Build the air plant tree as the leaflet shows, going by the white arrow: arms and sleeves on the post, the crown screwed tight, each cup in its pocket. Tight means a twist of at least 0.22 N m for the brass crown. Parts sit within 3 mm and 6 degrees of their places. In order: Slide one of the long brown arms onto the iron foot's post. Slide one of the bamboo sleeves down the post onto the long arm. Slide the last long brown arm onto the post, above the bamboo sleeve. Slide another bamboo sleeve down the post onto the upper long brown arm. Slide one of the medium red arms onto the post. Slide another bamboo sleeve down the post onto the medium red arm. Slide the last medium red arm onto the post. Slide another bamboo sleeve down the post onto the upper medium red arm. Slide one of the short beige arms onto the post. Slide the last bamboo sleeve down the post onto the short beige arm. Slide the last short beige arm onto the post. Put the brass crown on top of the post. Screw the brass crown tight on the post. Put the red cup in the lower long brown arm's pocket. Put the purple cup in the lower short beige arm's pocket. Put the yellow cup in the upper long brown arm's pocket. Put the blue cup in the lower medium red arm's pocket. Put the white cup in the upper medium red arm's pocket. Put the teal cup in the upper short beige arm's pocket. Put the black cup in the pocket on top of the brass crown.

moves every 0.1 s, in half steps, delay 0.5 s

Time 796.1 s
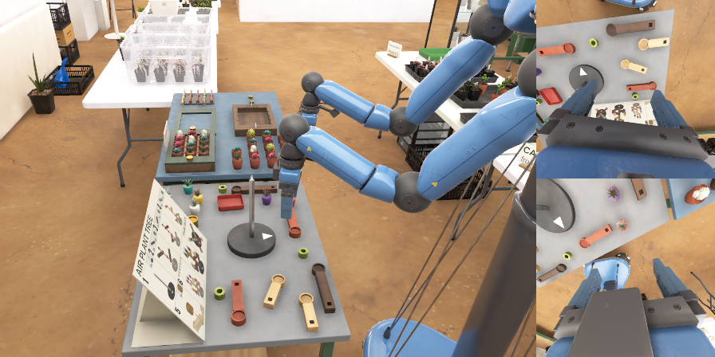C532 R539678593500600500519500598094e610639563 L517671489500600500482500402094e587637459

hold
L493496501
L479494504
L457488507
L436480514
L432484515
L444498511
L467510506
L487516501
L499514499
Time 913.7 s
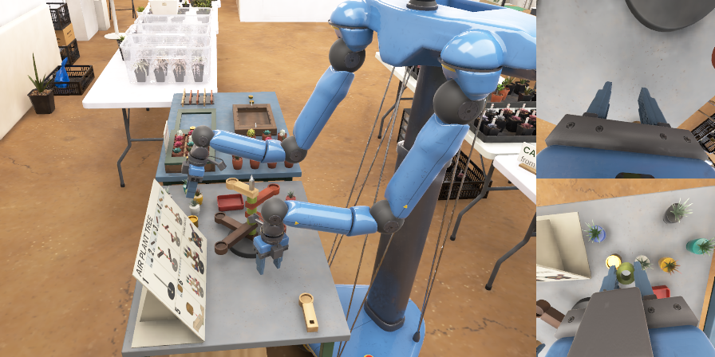C532 R433716568474597494480500598030e526675582 L505731492495600508587500548048e587678492

R500460500e500458500 L501460501e500458500
R500460500e500458500 L501458501e500458500
R500458500e500458500 L500458500e500458500
R503458500e500458500 L500460500e499458499
R501458499e500458500 L500460500e500458500
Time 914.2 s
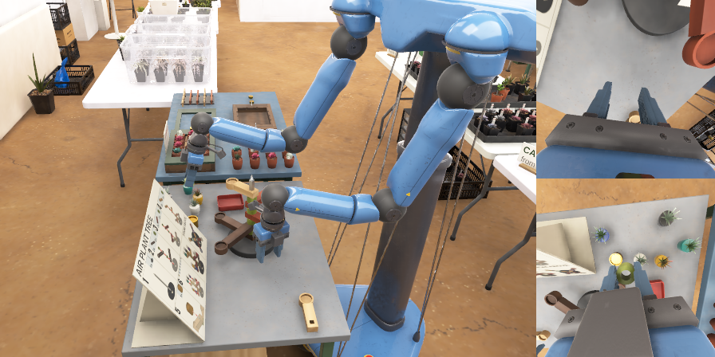C532 R433703568474596494480500598030e525663582 L505719491495600508587500548048e587667492

R500458500e500458500 L500458500e500458500
R500464500e500458500 L500464500e500458500
R500476500e501466501 L500476500e500464500
R500490500
hold
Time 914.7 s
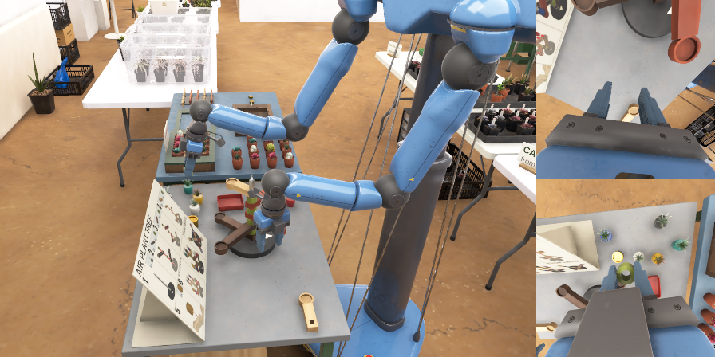C532 R433692568474597494480500598030e525651582 L505707492495600508587500548048e587655492

L501498499
L500496500
hold
R503498500 L501500499
R513494496500496500500 L507506493500502500500
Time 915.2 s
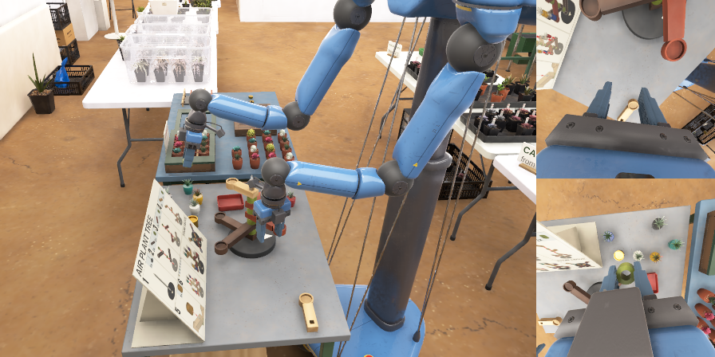C532 R433685568474596494480500598030e526645582 L505701492495600508587500548048e587648492

R526490487500494500500 L517514484499506499500
R549484473500490500500 L534526469499512499500
R573480464501484499500 L545540455496518498500
R589474455500480500500 L556550442496522498500
R596470451500478500500 L563556435496524498500
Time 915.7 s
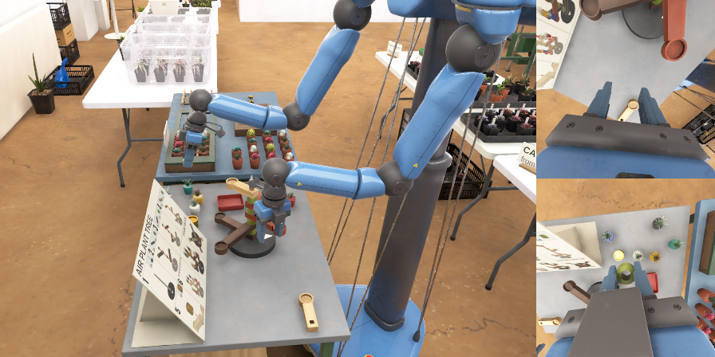C532 R434685568474597494479500598030e526645582 L505701491495600508588500548048e587648492

R601470449500478500500 L564558434493524498500
R601472449500478497500 L563558435493524498500
R596474453500478497500 L557556441494524500500
R589474455499480499500 L551552449496520498500
R576478461499484499500 L537546463496514498500
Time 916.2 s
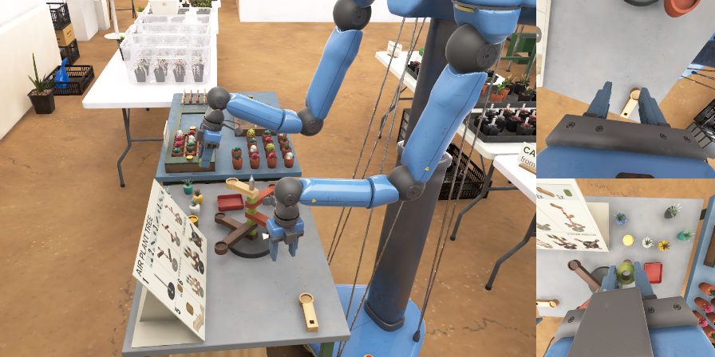C532 R451680559475596491466500594030e537649582 L516711480498600506594500534048e595651490

R559484469500488497500 L522540477497508500500
R539490480500490497500 L510530488497504500500
R522494488 L503518497
R509498495500498500500 L499508501
hold
